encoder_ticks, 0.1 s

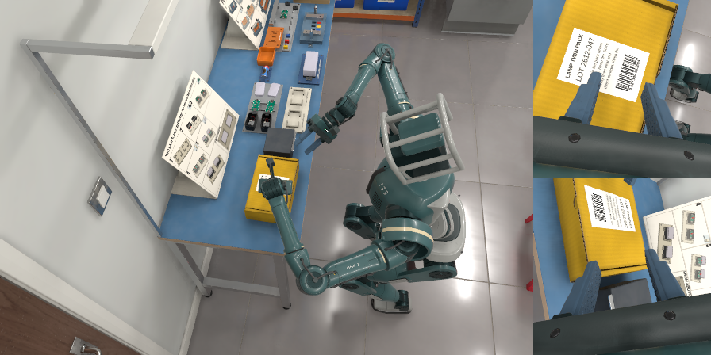R joints 128 68 -106 141 -108 44 -17, 411 -116 163, 66 55 -51, 61 -1 79, 50. L joints 94 35 -72 95 -73 78 -24, 481 38 132, 7 -56 -83, -100 -8 -3, 46. Torso joints 202. Base. Camera 268 813 1480, 16 -50 -85, -98 -18 -8
3500,2818,838,3653,820,2551,1859,50,3116,2448,1228,3129,1221,2931,1780,46,202,0,0,2048

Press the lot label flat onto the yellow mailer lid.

3500,2818,838,3653,819,2551,1860,50,3131,2556,1256,3208,1230,2929,1870,46,202,0,0,2048
